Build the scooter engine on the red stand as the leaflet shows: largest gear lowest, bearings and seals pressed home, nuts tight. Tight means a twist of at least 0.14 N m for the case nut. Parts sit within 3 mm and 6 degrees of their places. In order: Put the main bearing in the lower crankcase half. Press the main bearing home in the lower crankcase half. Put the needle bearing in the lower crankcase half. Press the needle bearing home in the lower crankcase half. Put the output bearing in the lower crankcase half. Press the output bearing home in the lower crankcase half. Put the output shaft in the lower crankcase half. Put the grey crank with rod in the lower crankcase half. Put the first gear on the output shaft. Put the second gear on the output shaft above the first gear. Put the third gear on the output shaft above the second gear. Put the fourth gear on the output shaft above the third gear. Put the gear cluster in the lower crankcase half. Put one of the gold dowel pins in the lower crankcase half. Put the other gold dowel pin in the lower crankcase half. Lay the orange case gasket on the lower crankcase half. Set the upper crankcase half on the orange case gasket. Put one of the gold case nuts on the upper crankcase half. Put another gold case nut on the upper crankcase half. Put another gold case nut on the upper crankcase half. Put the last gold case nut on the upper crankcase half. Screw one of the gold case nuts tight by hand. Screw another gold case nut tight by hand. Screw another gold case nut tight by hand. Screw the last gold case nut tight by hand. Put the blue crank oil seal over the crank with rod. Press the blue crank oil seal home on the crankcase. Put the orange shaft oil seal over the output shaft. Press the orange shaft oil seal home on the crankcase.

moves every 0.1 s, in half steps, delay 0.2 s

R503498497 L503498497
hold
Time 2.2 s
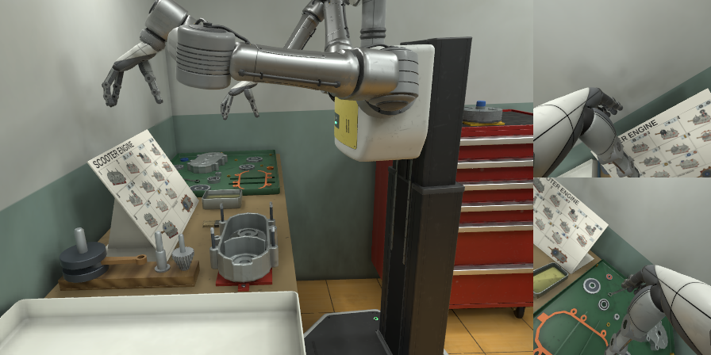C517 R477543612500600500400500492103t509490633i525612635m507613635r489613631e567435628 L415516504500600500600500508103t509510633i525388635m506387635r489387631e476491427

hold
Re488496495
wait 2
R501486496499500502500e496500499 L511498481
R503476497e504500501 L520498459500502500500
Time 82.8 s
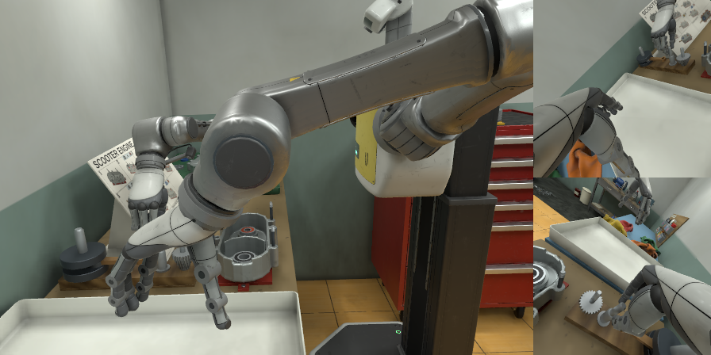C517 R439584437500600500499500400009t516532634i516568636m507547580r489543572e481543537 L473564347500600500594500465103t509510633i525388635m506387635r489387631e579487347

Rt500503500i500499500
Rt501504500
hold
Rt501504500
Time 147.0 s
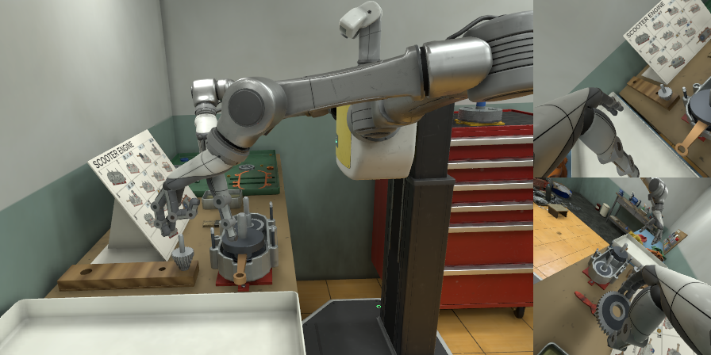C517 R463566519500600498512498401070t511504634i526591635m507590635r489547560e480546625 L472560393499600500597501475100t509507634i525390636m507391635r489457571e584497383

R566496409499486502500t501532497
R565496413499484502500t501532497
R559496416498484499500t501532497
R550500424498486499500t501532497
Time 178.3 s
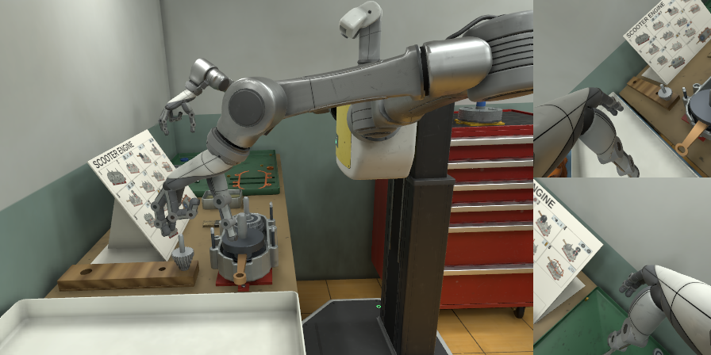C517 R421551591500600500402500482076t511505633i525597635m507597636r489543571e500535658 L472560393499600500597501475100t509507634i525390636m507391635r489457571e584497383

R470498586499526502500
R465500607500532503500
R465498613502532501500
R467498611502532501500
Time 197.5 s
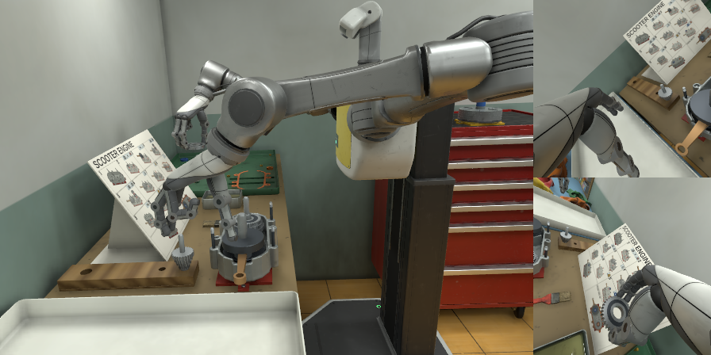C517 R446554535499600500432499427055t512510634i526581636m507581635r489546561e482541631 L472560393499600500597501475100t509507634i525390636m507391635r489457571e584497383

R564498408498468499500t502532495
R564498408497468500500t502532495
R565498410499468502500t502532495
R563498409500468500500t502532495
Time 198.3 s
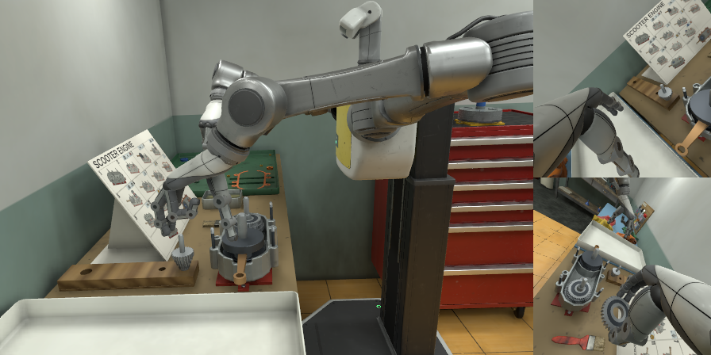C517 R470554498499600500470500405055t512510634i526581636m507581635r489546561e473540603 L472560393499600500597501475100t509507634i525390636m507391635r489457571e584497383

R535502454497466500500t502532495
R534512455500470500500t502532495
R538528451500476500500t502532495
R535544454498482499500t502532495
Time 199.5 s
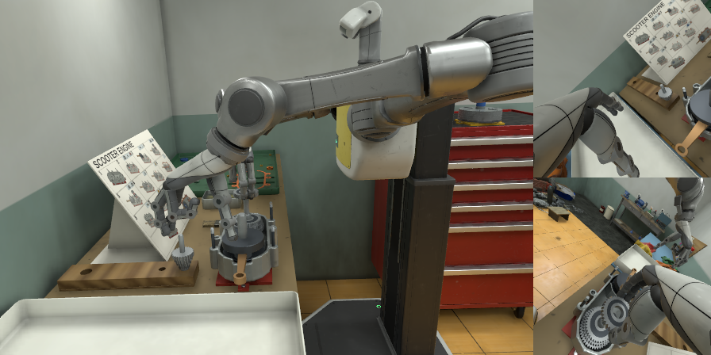C517 R486573474500600500516500401055t512510634i526581636m507581635r489546561e475550582 L472560393499600500597501475100t509507634i525390636m507391635r489457571e584497383

Rt502532495
Rt502532495
Rt502532495
Rt502532495
Rt502532495
Rt502532495
R503498503500498500500t502532495m499487497
Rt502532495
Rt502532495
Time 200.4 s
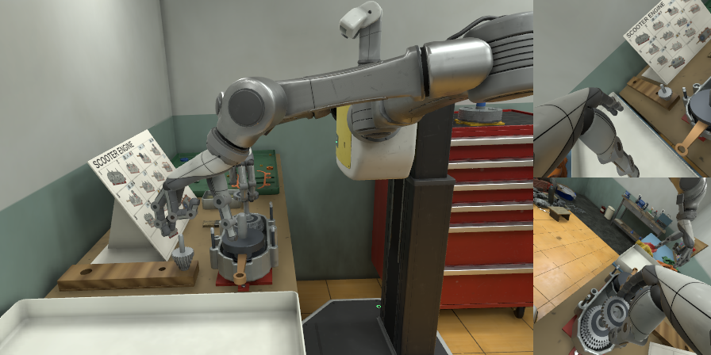C517 R486573474500600500516500401055t512510634i526581636m507581635r489546561e475550582 L472560393499600500597501475100t509507634i525390636m507391635r489457571e584497383

R500502503t502532495
R499512504498500499500t502532495
R500522506498500496500t502532495
R502528504t502532495
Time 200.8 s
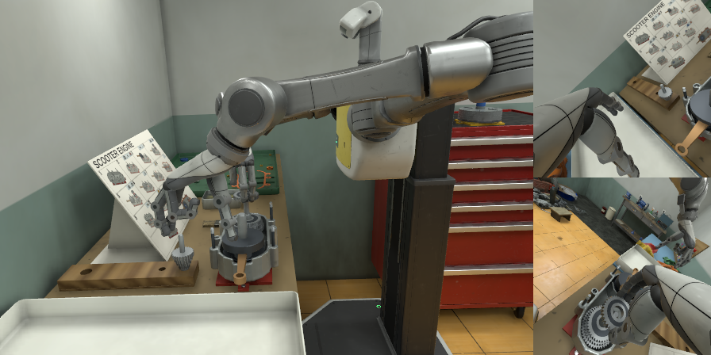C517 R486574474500600500516500401055t512510634i526581636m506581635r489546561e475550582 L472560393499600500597501475100t509507634i525390636m507391635r489457571e584497383

R502528504t502532495
R502524501t502532495
R502518501t502532495
R502514501t502532495
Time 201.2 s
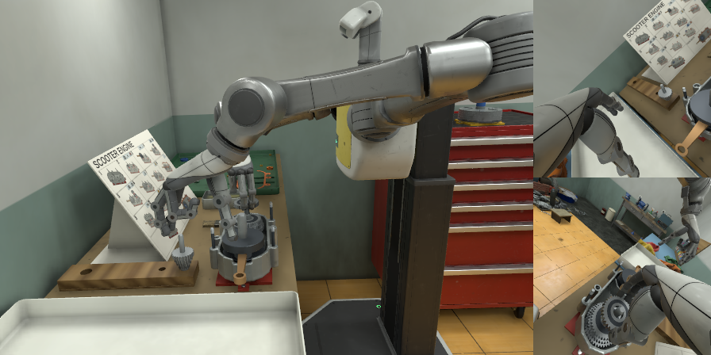C517 R486580475502600499517499401055t512510634i526581636m506581635r489546561e476555584 L472560393499600500597501475100t509507634i525390636m507391635r489457571e584497383

R503508503t502532495
Rt502532495
Rt502532495
Rt501532495
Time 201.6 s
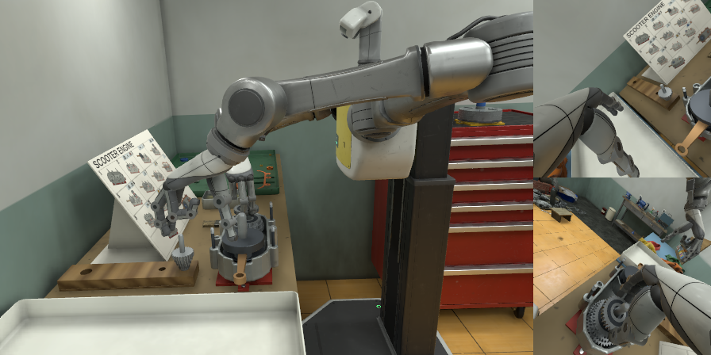C517 R486583474502600499517499401055t512510634i526581636m506581635r489546561e476557584 L472560393499600500597501475100t509507634i525390636m507391635r489457571e584497383

Rt501532495
R502500501t501532495
R502504501t501532495
R502506501t501532495
R502506501t501532494m501487496
R502508501t501532494
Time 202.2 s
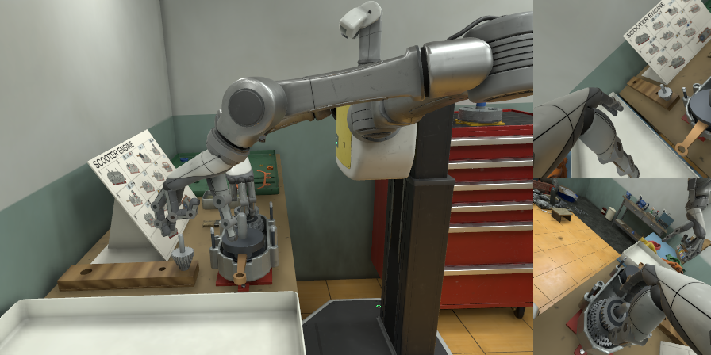C517 R486584474502600499517499401055t512510634i526581636m506581635r489546561e477557584 L472560393499600500597501475100t509507634i525390636m507391635r489457571e584497383

R502508501t501531495
R503508503t501531495
R503508503t501531495
R503508503t501531495
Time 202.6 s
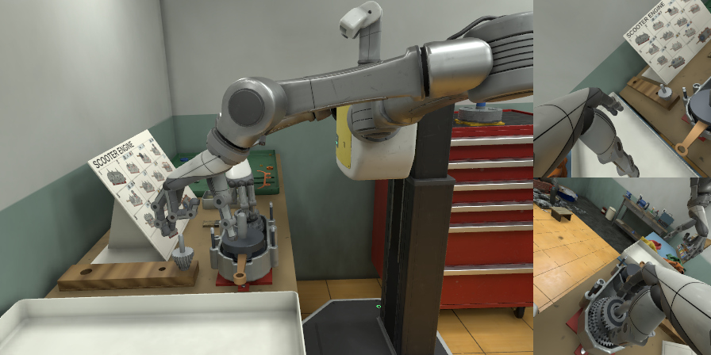C517 R486586474502600499516499401055t512510634i526581636m507581635r489546561e477558584 L472560393499600500597501475100t509507634i525390636m507391635r489457571e584497383

R502506501t501531495
R502504501t501531495
Rt501532495
Rt501531495
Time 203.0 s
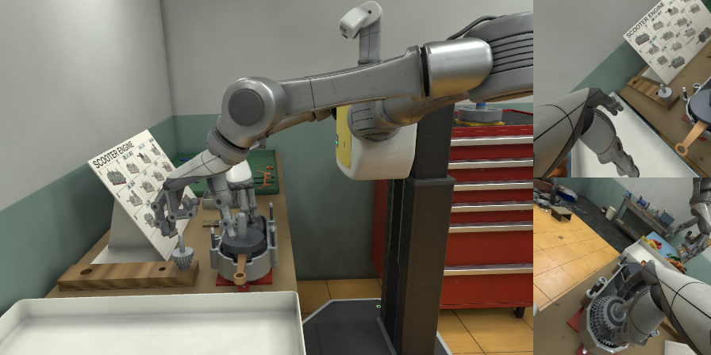C517 R486588474502600499516499401055t512510634i526581636m507581635r489546561e477559584 L472560393499600500597501475100t509507634i525390636m507391635r489457571e584497383

Rt501531495
Rt501531495
Rt501531495
Rt501531495 Le497514495
Rt501531495 Le497526492
Rt501531495 Le498524493
Rt501531495 Le498528493
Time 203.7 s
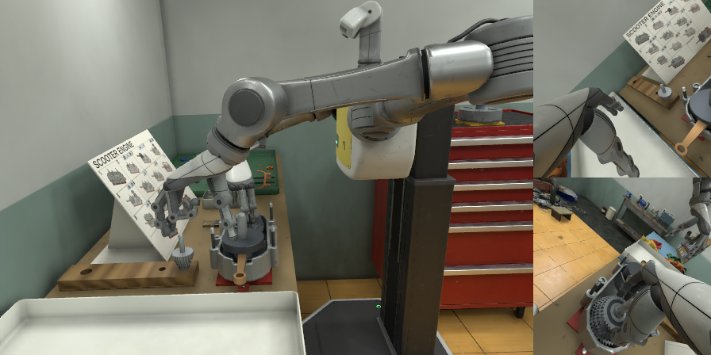C517 R486588474502600499516499401055t512510634i526581636m507581635r489546561e477559584 L472560393499600500597501475100t509507634i525390636m507391635r489457571e584498382

Rt501531495 Le498530493
Rt501532495 Le497526495
Rt501531495 Le497530495
Rt501531495 Le497534495
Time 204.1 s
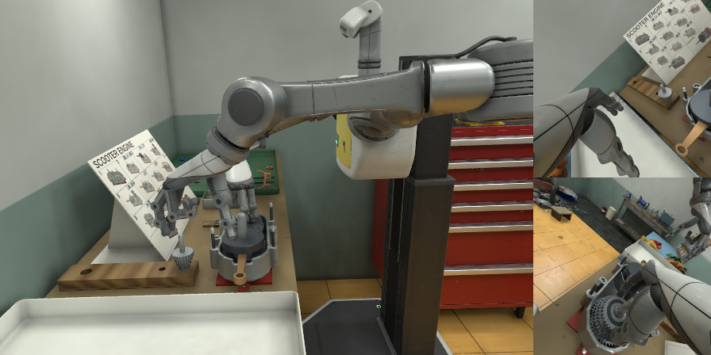C517 R486588474502600499516499401055t512510634i526581636m507581635r489546561e478559584 L472560393499600500597501475100t509507634i525390636m507391635r489457571e584504381

Rt501531495 Le497536495
Rt501531495 Le494542495
Rt501532495 Le495544496
Rt501532495 Le493546496
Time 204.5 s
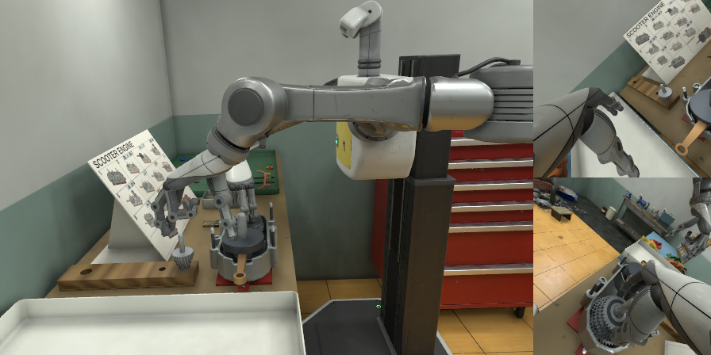C517 R486588474502600499516499401055t512510634i526581636m507581635r489546561e478559584 L472560393499600500597501475100t509507634i525390636m507391635r489457571e584514379

Rt501531495e501502496 Le490552499
Rt501531495 L502496501e484556500
Rt501531495 Le485564502
Rt501531495 Le480566504
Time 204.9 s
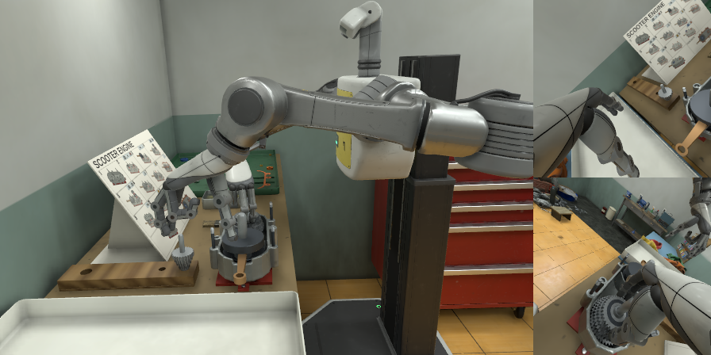C517 R486588474502600499516499401055t512510634i526581636m507581635r489546561e478560584 L472560393499600500597501475100t509507634i525390636m507391635r489457571e583525379

Rt502532495 Le475568507
Rt502531495 Le477562509
Rt502531495
Rt502531495
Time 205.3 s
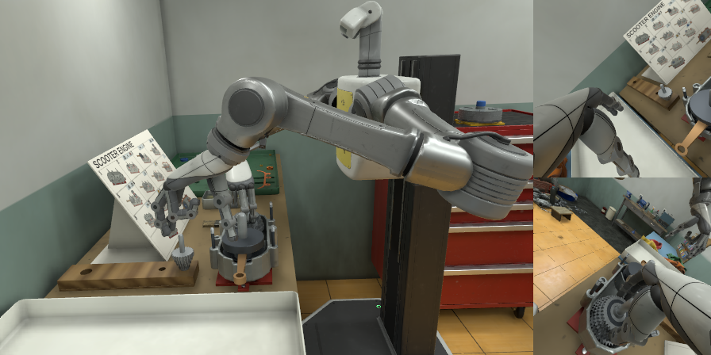C517 R486588474502600499516499401055t512510634i526581636m507581635r489546561e478560584 L472560393499600500597501475100t509507634i525390636m507391635r489457571e579539381

Rt502531495
Rt502532495
Rt502532495
R502498501t502531495i498484497
Rt502531495
Rt502531495
Rt502531495
Rt502531495
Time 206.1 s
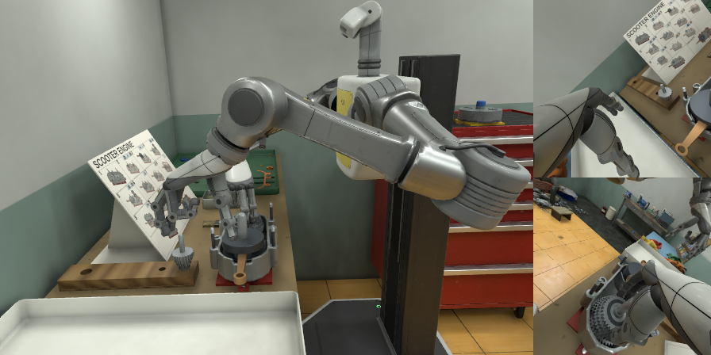C517 R486588474502600499516499401055t512510634i526581636m507581635r489546561e478560584 L472560393499600500597501475100t509507634i525390636m507391635r489457571e578540381

Rt502531495
Rt502532495
Rt502531495
Rt501524497i498488498m500490498 L502498504
Rt500508500i499496500m500497500 L497498516500506500500e497476495
R502496501t500499500i500501500m500501500 L491498529500512500500e498448490
R503480503 L482500545500518500500e493406486
R503458503502502501500i500501500 L474506560500520500500e485376487
R502432504502508501500t500499500i500501500m500501500 L471516573500526500500e467362495
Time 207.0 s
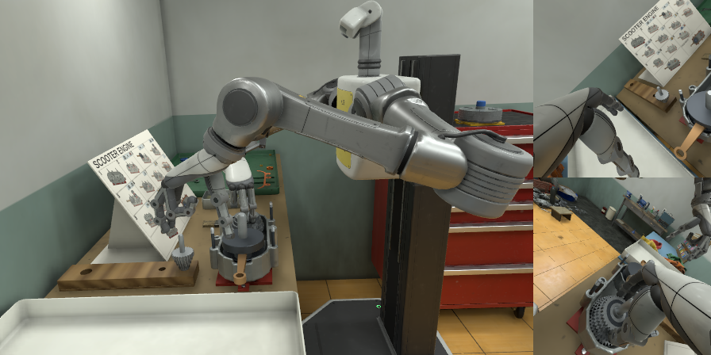C517 R486587474502600499516499401058t512508634i526582636m507583635r489546561e477559584 L469560398499600500594500467100t509507634i525390636m507391635r489457571e578530379

R502414504500514500500t500498500i500508500m500508500r500498505 L470522580502530501500e448366505
R503400503500516500500t499496500i499510500m500510500r500499506 L472524571502532501500e439384513
R503390500500518500500t500498500r500499506 L476522558502534501500
R503384500500518500500t500501500r500499505 L479522551502536501500
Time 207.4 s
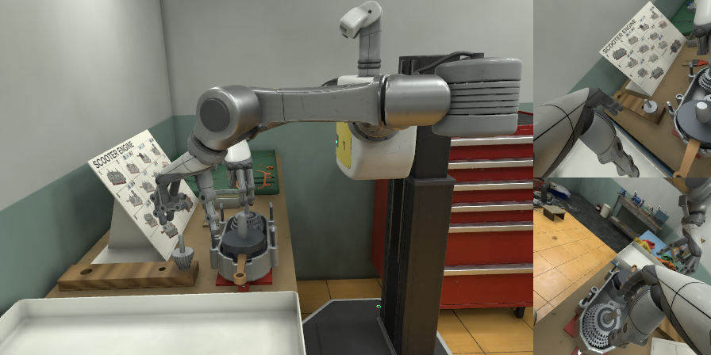C517 R486573475502600499510499400064t512507634i526588636m507587635r489545563e475552583 L464564412500600500587500451100t509507634i525390636m507391635r489457571e572509379

R503384503500518500500t500503500r500499504 L481522550502536501500t500499500i500501500m500502500e424434524
R498386511500518500500r500499503 L481526552500534500500t501496500i500505500m500505500e421452524
R489390522500518500500 L480528557500534500500t501493500i500508500m500508500e419470523
R473402540500518500500t500501500 L480526554500530500500t502491500i500509500m500510500e426484521
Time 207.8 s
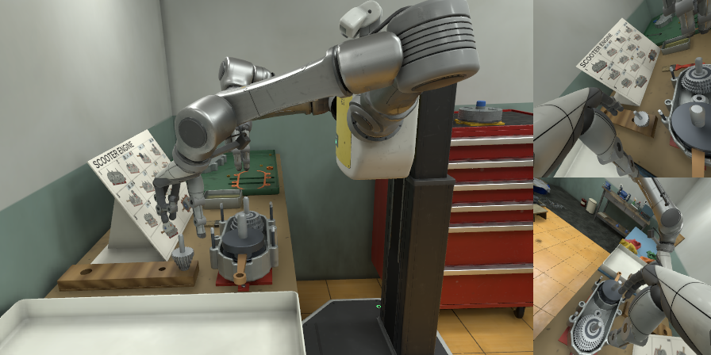C517 R486546475501600499495499400068t512508634i525593636m507592635r489544570e472533580 L458571424500600500570500428096t509505634i525393636m507393635r489457571e554490384

R460418561500518500500 L482522548502526501500t502490500i500510500m500510500e436498516
R447446579500524500500 L486518541502520501500t502490500i500510500m500511500e450504512
R441470586502530501500 L490514533500516500500t501491500i500509500m500505500e457506510
R437488591502530501500 L493510523500512500500t501497500i500503500m500505500
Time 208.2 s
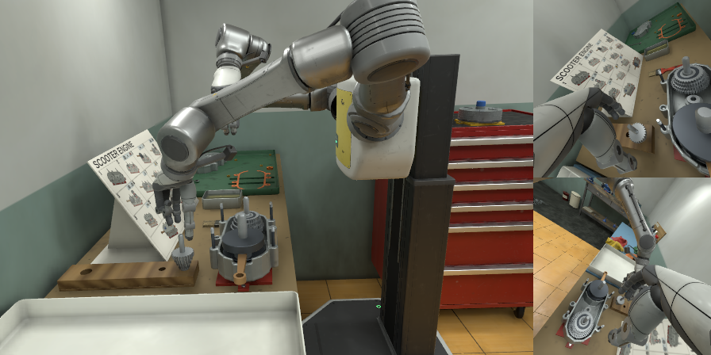C517 R478529486501600499480499402068t512509634i525593636m507592635r489543571e471522589 L454576433500600500555500416071t511493634i525406636m507406635r489457571e541488388

R437494594502524501500 L495506514500508500500t500501500i500499500m500501500
R436498595500520500500 L498502509t500490499i500505499m500506499r500500499
R436498595500518500500 Lt500499500i500501500m500501500r500499500
R434498594502518501500 Lt500495500i500502500m500502500
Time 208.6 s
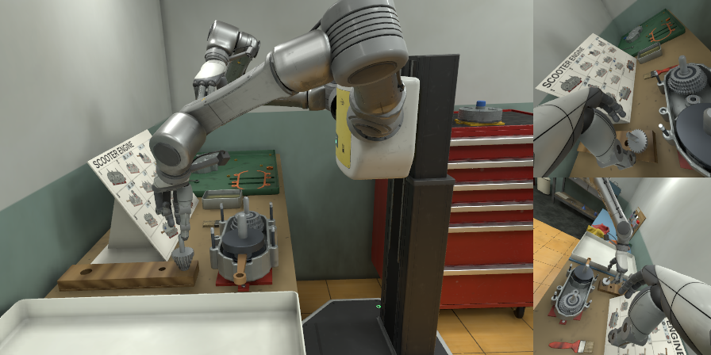C517 R466528503501600499464499407067t512509634i525593636m507592635r489543571e472522601 L452578437500600500549500413064t512490634i525409636m507410635r489457571e537489389

R436498592503520500500 Lt500503500i500499500m500498500r500500501
R436500592503520500500
R437498594502520501500 Lm500499500
R436498595500518500500 L503498503
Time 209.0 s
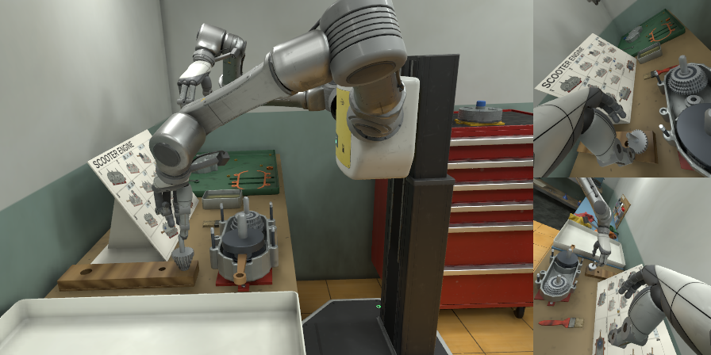C517 R450528525501600499449500414067t512509634i525593636m507592635r489543571e476524621 L452578437500600500549500413059t513487634i525411635m507411635r489456572e537489389

R436498595500518500500
R434500594502520501500
R436498592502520501500
R437498594502520501500
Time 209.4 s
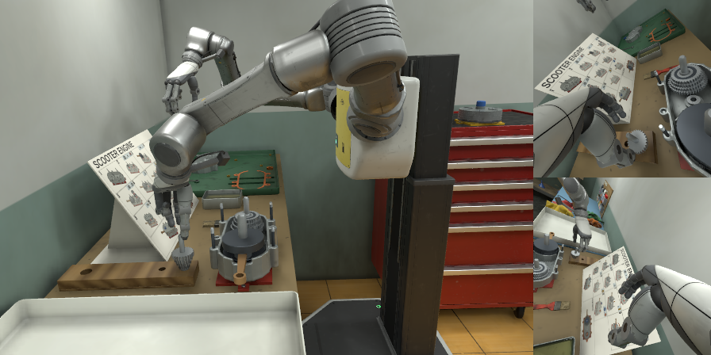C517 R437528542501600499440500420067t512509634i525593636m507592635r489543571e480525630 L452578437500600500549500413060t512487634i525411635m507411635r489457572e537489389

R436498595502520501500
R436502595500524503500
R437512591500528503500
R442534585502528501500
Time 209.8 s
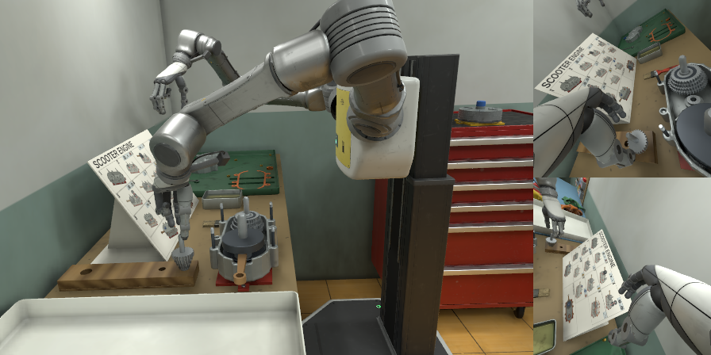C517 R422528564501600499427500432067t512509634i525593636m507592635r489543571e486525640 L452578437500600500549500413060t512487634i525411635m507411635r489457572e537489389

R450556573502526501500
R463582555502522501500
R477600536502518501500
R491610516502518501500
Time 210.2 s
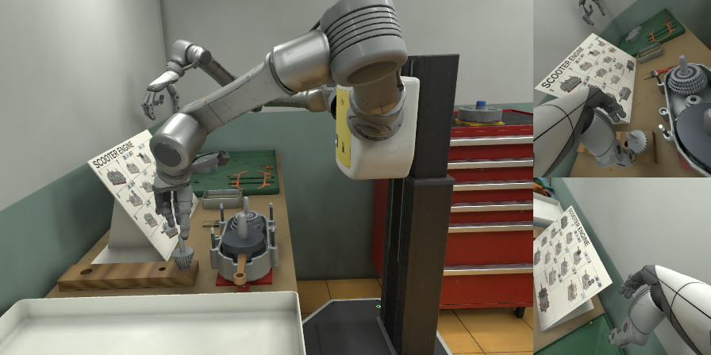C517 R411539580500600499415500447067t512509634i525593636m507592635r489543571e489531645 L452578437500600500549500413060t512487634i525411635m507411635r489457572e537489389

R499612504502518501500
R503610500500518500500
R503608500500518500500
R503596500499516502500
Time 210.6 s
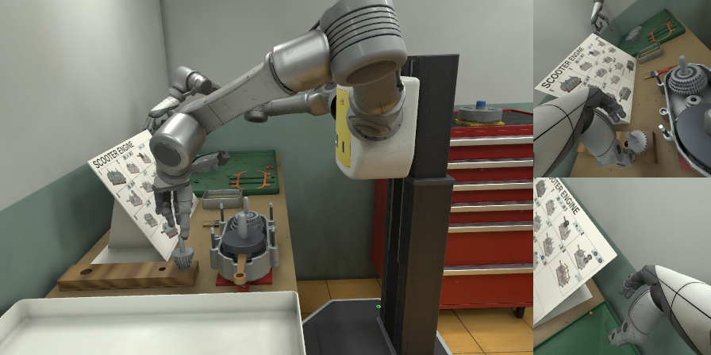C517 R409560582500600500410500457067t512509634i525593636m507592635r489543571e492541647 L452578437500600500549500413060t512487634i525411635m507411635r489457572e537489389

R502586501500514503500
R502570501502512501500
R503556500500510500500
R503538500500506500500
